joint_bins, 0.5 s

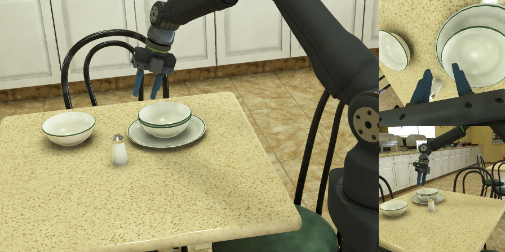R joints 61 59 57 21 58 15, 435 -597 857, 34 3 -94, -94 -7 -34, 40. Camera 543 998 1565, -13 -88 -46, -98 17 -5

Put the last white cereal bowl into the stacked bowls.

99 148 96 113 112 216 93
